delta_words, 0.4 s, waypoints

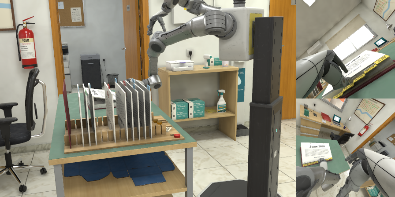R 54 50 2037, 0 100 0, -81 0 58, 104, tips 9 -10 133, 25 112 135, 7 113 135, -11 113 131. L -183 424 2033, -72 65 -22, 63 76 19, 6, tips 16 -34 134, 17 -67 135, 6 -47 80, -11 -43 71. Base. Camera 1333, -1 23 97, 100 3 0

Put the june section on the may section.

R right 1 tipaway 0 L right 37 up 44 near 52 tipaway 4 ccw 2 tipright 9 close 5t501496501i501504500m500500501r500500501 B500500500
